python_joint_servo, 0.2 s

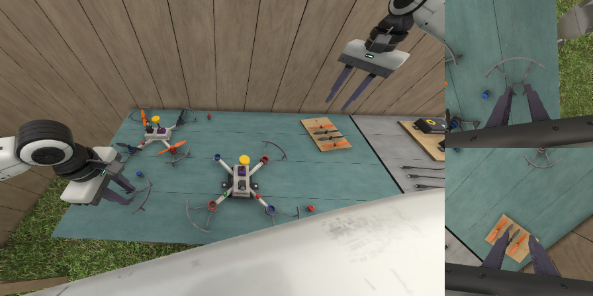R joints 92 69 -78 78 88 -104 -106, 470 -500 202, 0 0 -100, 91 42 0, 45. L joints 75 60 -85 125 79 -88 -38, 360 233 65, 0 0 -100, -97 25 0, 32. Torso joints 358. Base. Camera 141 -17 518, 58 -14 -80, -23 -97 0
right.servo_j([1.602, 1.207, -1.359, 1.362, 1.530, -1.810, -1.850])
right.gripper.move(0.045)
left.servo_j([1.302, 1.039, -1.478, 2.190, 1.378, -1.536, -0.671])
left.gripper.move(0.032)
torso.move(0.358)
base.move(0.000, 0.000, 0.000)

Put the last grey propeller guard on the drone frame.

left.servo_j([1.309, 0.922, -1.441, 2.155, 1.394, -1.591, -0.250])
left.gripper.move(0.021)
